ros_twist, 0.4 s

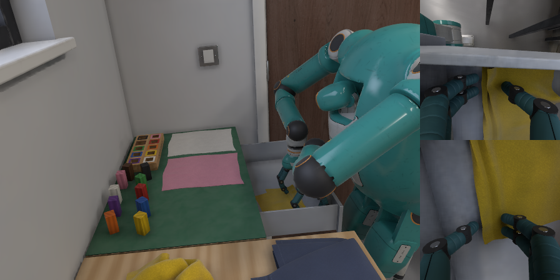R 229 -160 703, 6 -1 -100, 100 0 6, 35, tips 0 -26 146, 12 25 147, -12 25 147. L 220 5 704, 7 1 -100, 100 0 7, 34, tips 0 26 145, 12 -25 147, -12 -25 147. Base. Camera 522 912 1415, 0 -91 -41, -99 5 -10

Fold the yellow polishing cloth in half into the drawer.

right_twist: {linear: {x: -0.006, y: 0.002, z: 0.053}, angular: {x: 0.02, y: 0.03, z: 0.00}}
right_gripper: {position: 0.035}
right_thumb: {thumb_x: 0.000, thumb_y: 0.000, thumb_z: 0.000}
right_index: {index_x: 0.000, index_y: 0.000, index_z: 0.000}
right_middle: {middle_x: 0.000, middle_y: 0.000, middle_z: 0.000}
left_twist: {linear: {x: 0.007, y: -0.002, z: 0.050}, angular: {x: 0.00, y: 0.05, z: -0.02}}
left_gripper: {position: 0.035}
left_thumb: {thumb_x: 0.000, thumb_y: 0.000, thumb_z: 0.000}
left_index: {index_x: 0.000, index_y: 0.000, index_z: 0.000}
left_middle: {middle_x: 0.000, middle_y: 0.000, middle_z: 0.000}
cmd_vel: {linear: {x: 0.000, y: 0.000}, angular: {z: 0.000}}
